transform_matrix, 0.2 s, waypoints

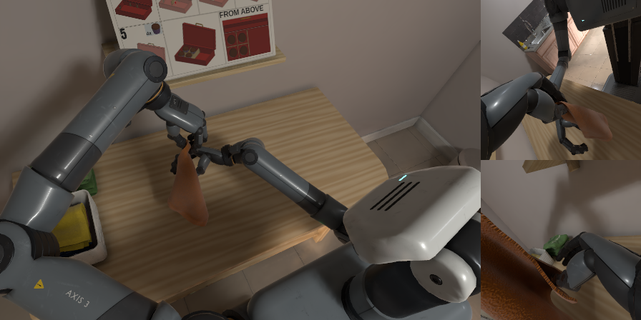R 562 76 958, -26 87 -41, 96 28 -1, 28, tips 17 25 123, 26 69 124, 6 69 124, -15 69 121. L 501 73 1160, 0 0 -100, 51 86 0, 0, tips 18 -43 122, 24 -57 125, 6 -54 124, -13 -50 121. Base. Camera 66 227 1757, 48 -34 -81, -46 -88 10
right matrix: -0.110 0.960 -0.259 0.562 0.399 0.281 0.873 0.076 0.910 -0.007 -0.413 0.958; gripper: 0.028; thumb: 0.017 0.025 0.123; index: 0.026 0.069 0.124; middle: 0.006 0.069 0.124; ring: -0.015 0.069 0.121
left matrix: -0.861 0.508 0.005 0.501 0.508 0.861 0.001 0.073 -0.004 0.003 -1.000 1.160; gripper: 0.000; thumb: 0.018 -0.043 0.122; index: 0.024 -0.057 0.125; middle: 0.006 -0.054 0.124; ring: -0.013 -0.050 0.121
base: 0.000 0.000 0.000

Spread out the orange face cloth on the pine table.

right matrix: -0.134 0.941 -0.312 0.562 0.391 0.339 0.855 0.078 0.911 -0.007 -0.413 0.959; thumb: 0.017 0.024 0.123; index: 0.026 0.069 0.125; ring: -0.014 0.069 0.121
left matrix: -0.861 0.509 0.005 0.501 0.509 0.861 0.001 0.073 -0.004 0.003 -1.000 1.161; thumb: 0.021 -0.074 0.105; index: 0.022 -0.036 0.115; middle: 0.006 -0.045 0.119
